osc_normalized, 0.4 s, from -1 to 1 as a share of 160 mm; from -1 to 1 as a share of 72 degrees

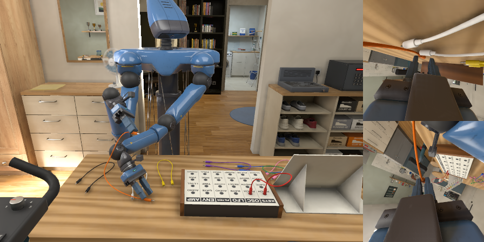R 583 -111 1086, 67 55 -49, -73 37 -57, 10. L 668 -55 829, 47 61 -64, -79 61 0, 28. Base. Camera 1498 93 1469, -94 0 -35, 0 100 1

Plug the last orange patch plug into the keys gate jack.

[0.000, 0.000, 0.000, 0.000, 0.000, 0.000, 0.99, 0.011, 0.019, -0.059, 0.002, -0.002, 0.009, 1.00, 0.000, 0.000, 0.000]
